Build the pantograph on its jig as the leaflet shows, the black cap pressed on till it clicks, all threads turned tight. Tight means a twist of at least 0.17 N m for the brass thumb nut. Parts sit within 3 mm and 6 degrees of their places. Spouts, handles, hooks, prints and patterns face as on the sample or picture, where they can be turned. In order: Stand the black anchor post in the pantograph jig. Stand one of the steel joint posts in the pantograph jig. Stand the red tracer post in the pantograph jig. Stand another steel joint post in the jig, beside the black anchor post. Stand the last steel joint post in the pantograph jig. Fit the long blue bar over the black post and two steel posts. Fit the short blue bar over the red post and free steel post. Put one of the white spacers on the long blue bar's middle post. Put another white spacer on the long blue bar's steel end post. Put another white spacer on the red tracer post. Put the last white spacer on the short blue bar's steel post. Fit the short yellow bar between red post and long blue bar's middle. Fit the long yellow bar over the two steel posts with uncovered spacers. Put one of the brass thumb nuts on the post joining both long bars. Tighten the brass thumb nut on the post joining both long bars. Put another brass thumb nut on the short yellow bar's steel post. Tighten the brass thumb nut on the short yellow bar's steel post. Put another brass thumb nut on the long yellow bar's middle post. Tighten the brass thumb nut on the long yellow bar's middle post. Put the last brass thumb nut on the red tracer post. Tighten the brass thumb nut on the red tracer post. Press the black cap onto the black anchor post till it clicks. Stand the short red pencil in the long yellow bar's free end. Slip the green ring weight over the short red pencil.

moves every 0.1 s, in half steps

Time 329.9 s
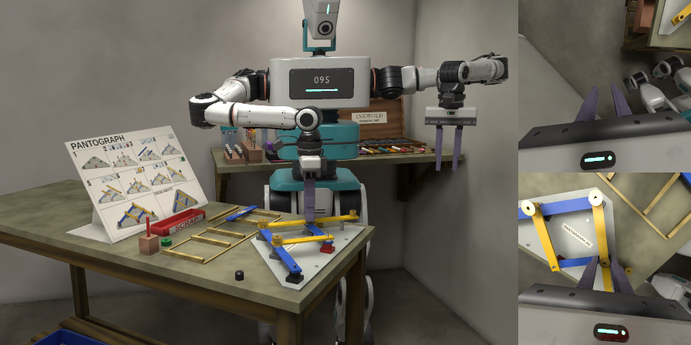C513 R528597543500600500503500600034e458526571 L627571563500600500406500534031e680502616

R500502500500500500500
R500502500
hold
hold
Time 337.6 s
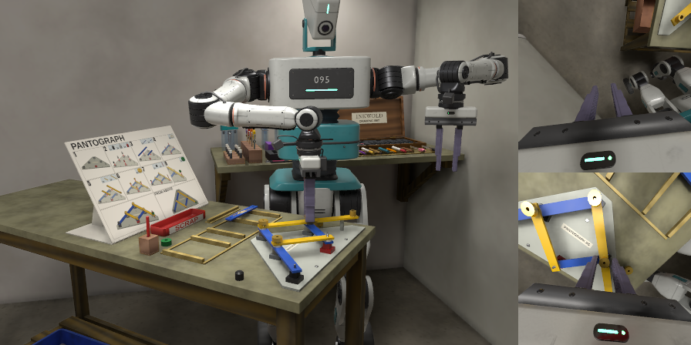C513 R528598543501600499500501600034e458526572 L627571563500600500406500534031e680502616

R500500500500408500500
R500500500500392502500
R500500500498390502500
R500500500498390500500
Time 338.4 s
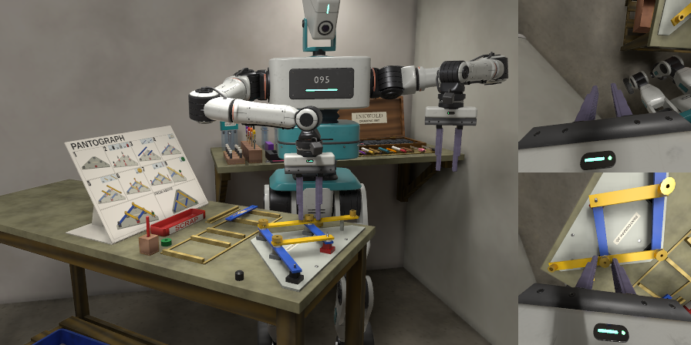C513 R528598543501600500400501494034e458523571 L627571563500600500406500534031e680502616

R500500500498390502500
R500500500498392500500e500486498
R500500500500392500500
R500500500500390500500
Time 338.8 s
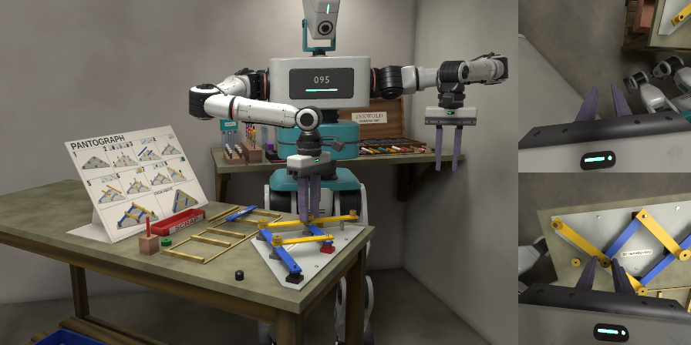C513 R528598543500600499429500430034e458520570 L627571564500600500406500534031e680502616

R500500500500390500500
R500500500500392500500
R500500500500392502500
R500500500498390502500
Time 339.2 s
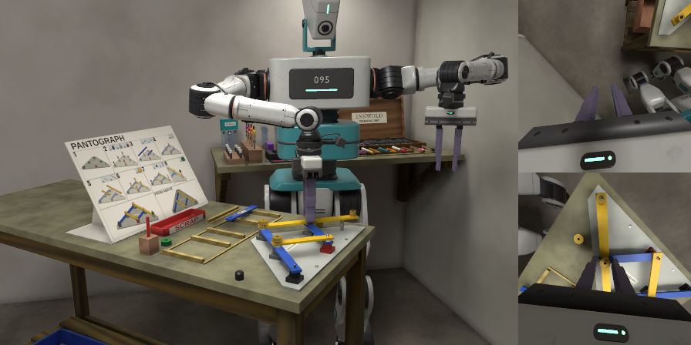C513 R528598543500600499513499401034e458519570 L627571563500600500406500534031e680502616

R500500500500390500500
R500500500500392500500
R500500498500392500500
R500500500500390502500
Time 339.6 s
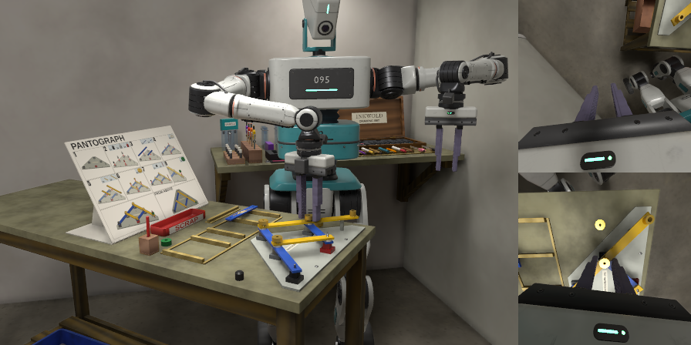C513 R528598543501600499582499442034e458518570 L627571563500600500406500534031e680502616

R500500500498390502500e504490498
R500500500498390500500
R500498500500392500500
R500500500500392502500
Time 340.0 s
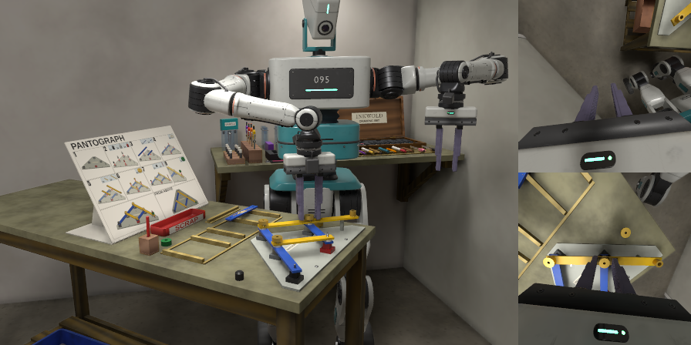C513 R528598543501600499599499510034e458517570 L627571563500600500406500534031e680502616

R500500500500390502500
R500500500500390500500
R500500500500398500500
R498500500498436500500
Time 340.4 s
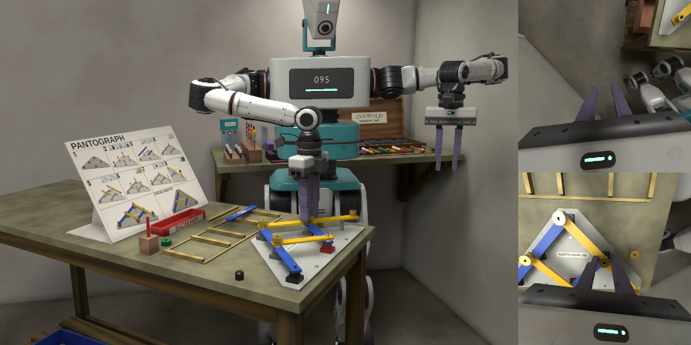C513 R528598543501600500557500582034e458516570 L627571563500600500406500534031e680502616

R500500500
hold
R500500500500500500466
hold
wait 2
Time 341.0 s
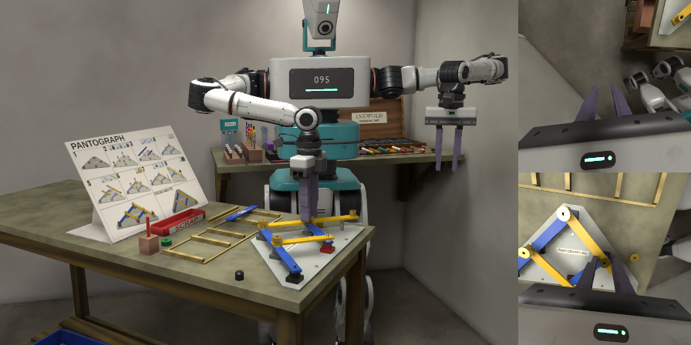C513 R528598543501600499553500585034e458516570 L627571563500600500406500534031e680502616

hold
hold
hold
hold
R500500500502544500500
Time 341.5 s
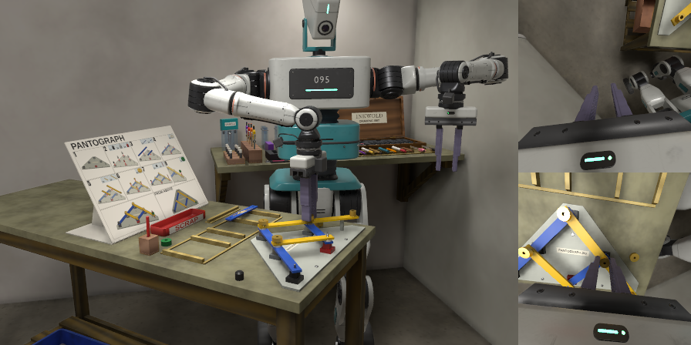C513 R528598543501600499553500585023e458516570 L627571563500600500406500534031e680502616

R500500500502586500500e506498498
R500500500500602500500
R500500502500602500500
R500500500502602500500
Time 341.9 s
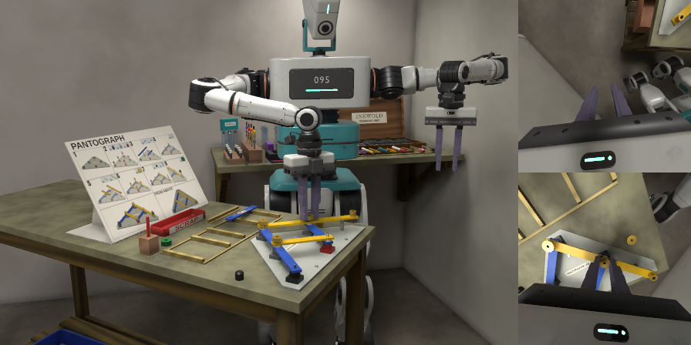C513 R528598543500600499592500539023e458516570 L627571564500600500406500534031e680502616

R500500500502604498500
R500500502500604498500
R500500502500602498500
R500500502502602500500
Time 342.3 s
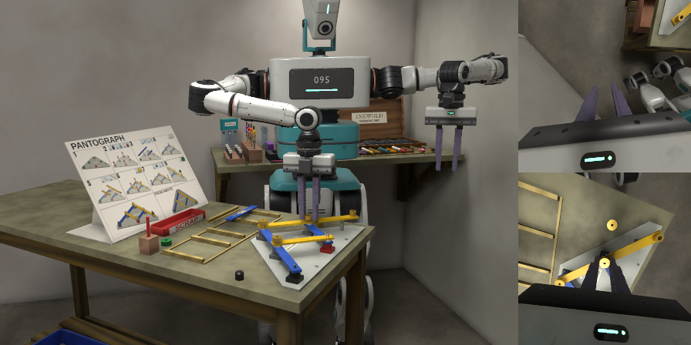C513 R528598543501600498589499455023e458517570 L627571563500600500406500534031e680502616

R500500500502604500500
R500500502502604498500e500500500
R500500502502602498500
R500500502502602498500
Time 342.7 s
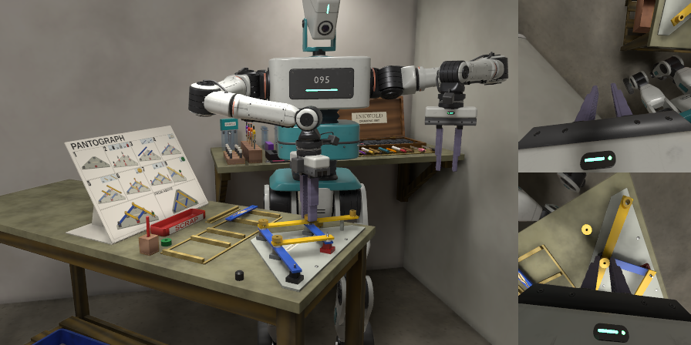C513 R528598543500600499532499405023e458518570 L627571563500600500406500534031e680502616

R502500502502598498500
R502500502500574500500
R502500502500550500500
R500500500502538498500
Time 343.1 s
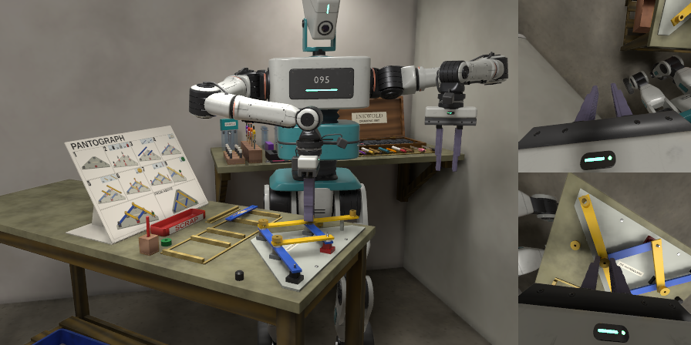C513 R528598543500600499476499403023e458519570 L627571563500600500406500534031e680502616

R500500500502534498500
R502500502500532500500
R502500502500538500500
R500500500502562498500
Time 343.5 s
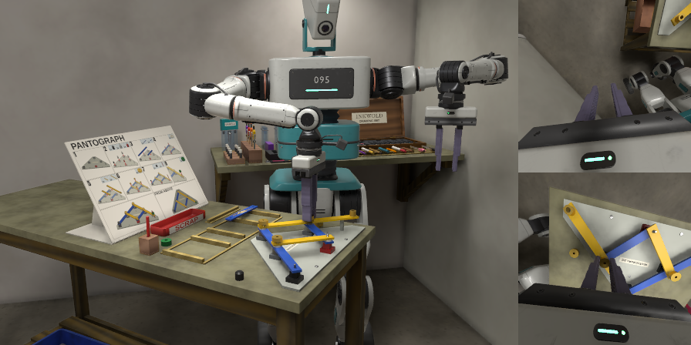C513 R528598543500600499454499411023e458520570 L627571563500600500406500534031e680502616

R500500500502584498500
R500500502500572498500
R502500502500548500500
R502500500500536500500
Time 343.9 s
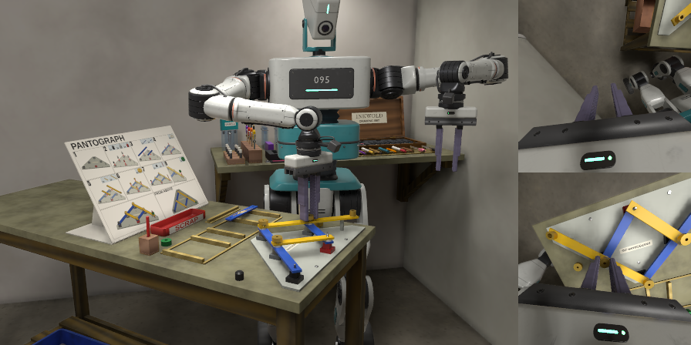C513 R528598543500600499415500448023e458521571 L627571563500600500406500534031e680502616

R502500500502534500500
R500500500500534498500
R500500500500538498500
R500500500500562498500e500500500
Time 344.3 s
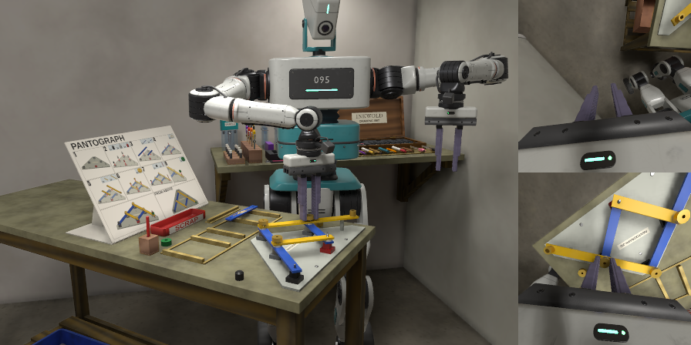C513 R528598543500600499404500473023e458522571 L627571563500600500406500534031e680502616

R502500500500588500500
R502500500500600500500
R500500500500602498500
R500500500500604498500
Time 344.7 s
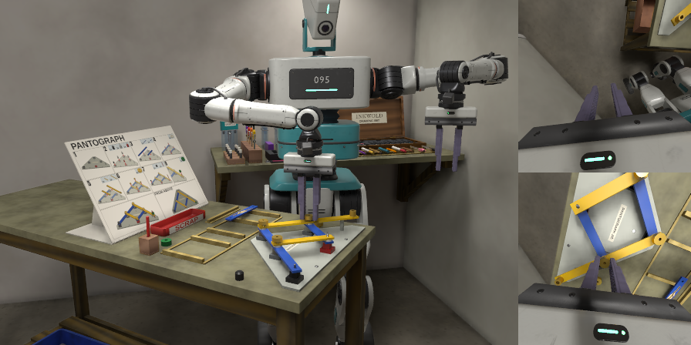C513 R528598543500600499409500542023e458523571 L627571563500600500406500534031e680502616

R500500500500600498500
R500500500500584498500
R500500500500566498500
R500500500500558500500e500498500
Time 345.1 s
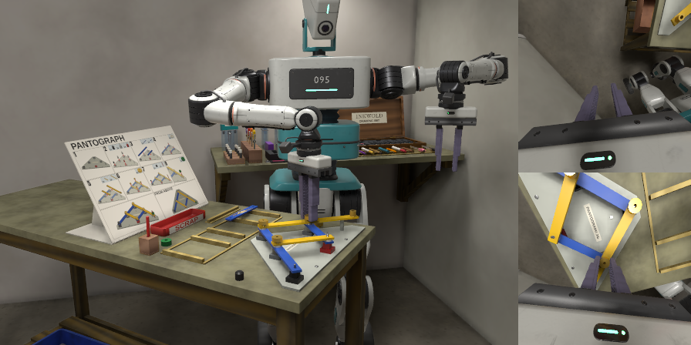C513 R528598543501600499452501588023e458525571 L627571563500600500406500534031e680502616

R502500500500552500500
R500500500500532500500
hold
R500500500500502500500
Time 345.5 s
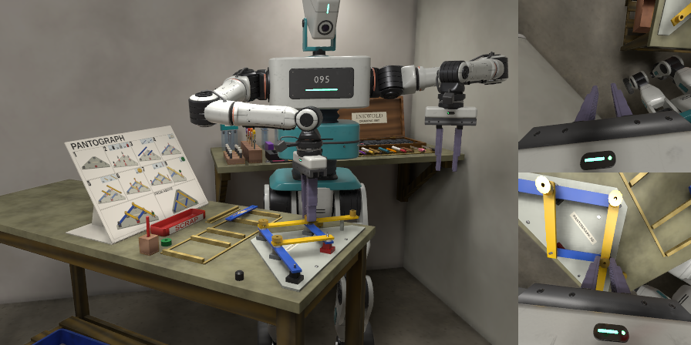C513 R528598543500600499475501597023e458525571 L627571563500600500406500534031e680502616

hold
R500500500500500500511
hold
hold
hold
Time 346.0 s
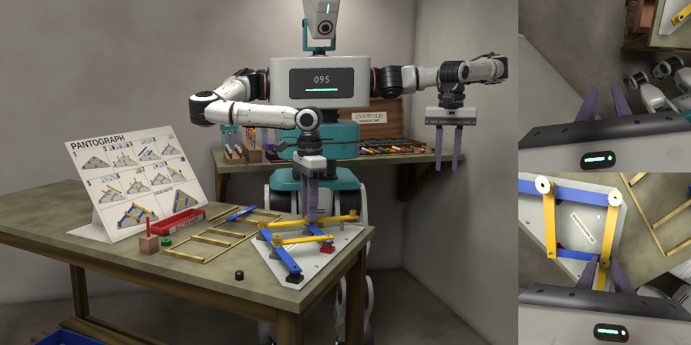C513 R528598543500600500476500597034e458525571 L627571563500600500406500534031e680502616

hold
hold
R500500500500500500466
hold
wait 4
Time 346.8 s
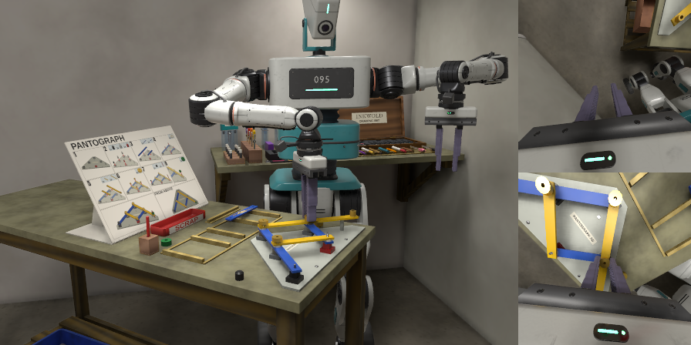C513 R528598543500600499476501597023e458525571 L627571563500600500406500534031e680502616

R500500500500508500500
R500500500500520500500
R500500500500528500500
R500500500500532500500
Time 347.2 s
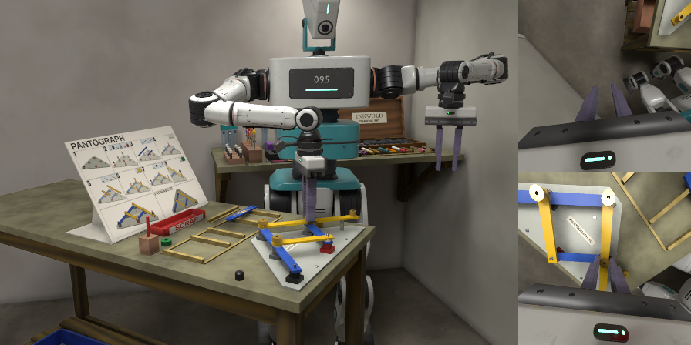C513 R528598543500600499488501599023e458525571 L627571563500600500406500534031e680502616

R500500500500526500500
hold
hold
hold
R500500500500500500511
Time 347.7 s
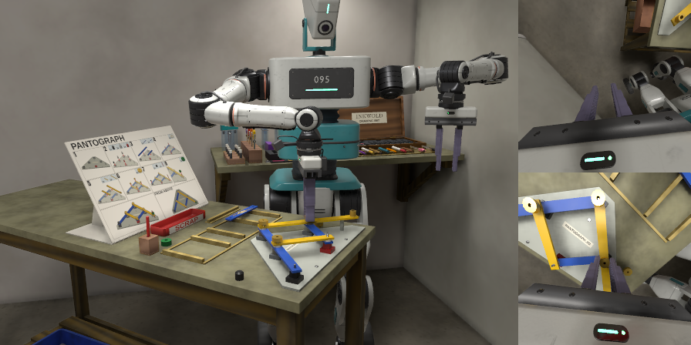C513 R528598543500600499499501600023e458526571 L627571563500600500406500534031e680502616

hold
hold
hold
hold
hold
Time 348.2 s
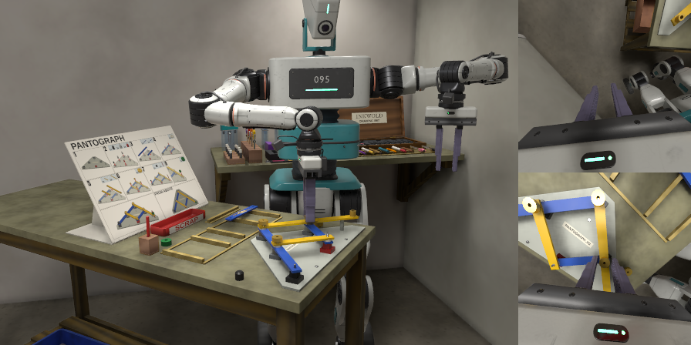C513 R528598543500600499499501600034e458526571 L627571563500600500406500534031e680502616

R500500500500458500500
R500500500500416500500
R500498500498400500500
R500498500498400500500
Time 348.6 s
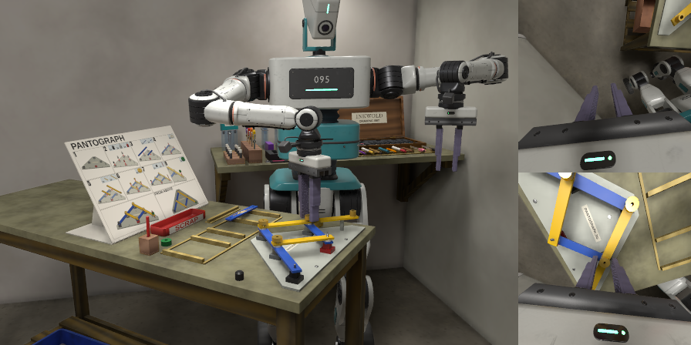C513 R528597543501600499444501583034e458525571 L627571563500600500406500534031e680502616

R500500502500400500500
R500502500500398502500
R500500500500398502500
R502500500500400500500
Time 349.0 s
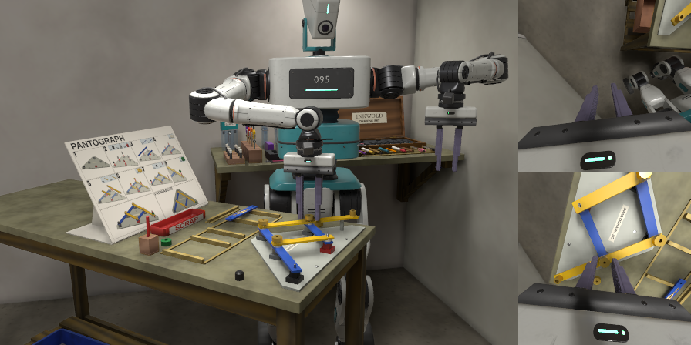C513 R528598543500600500405500530034e458523571 L627571563500600500406500534031e680502616

R500500500500400500500
R498500500498398500500
R500500500498398500500e498486498
R500500500500400500500
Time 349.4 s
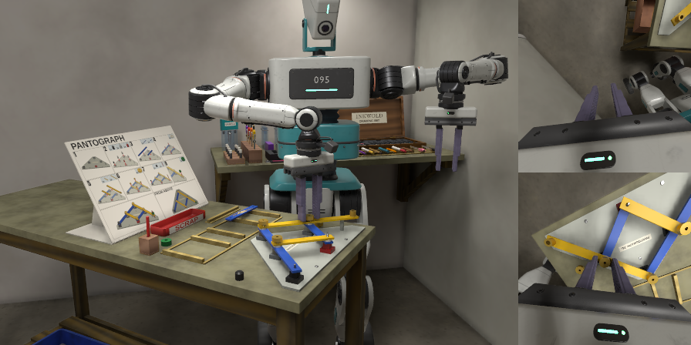C513 R528598543500600499415500448034e458521571 L627571564500600500406500534031e680502616

R502498500500400500500
R500500500500400500500
R500500500500398502500
R500500500500398502500
